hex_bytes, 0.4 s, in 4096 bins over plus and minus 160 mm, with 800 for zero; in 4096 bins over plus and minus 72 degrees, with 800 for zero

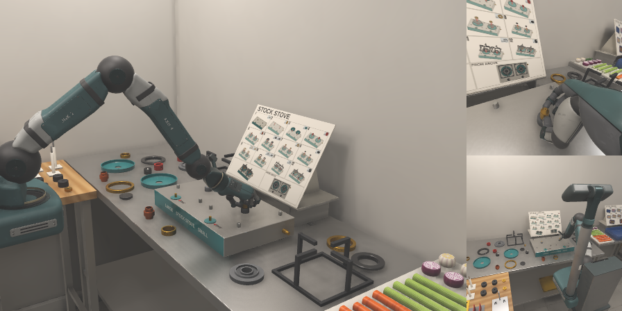R 47 600 1428, 16 83 54, 96 0 -29, 4, tips 7 34 105, 18 62 109, 7 44 63. Base. Camera 695, 0 29 96, 100 -1 0

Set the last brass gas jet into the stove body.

7F280B7FF800800800CAA8647998127EB8647F38007FF84D800800800
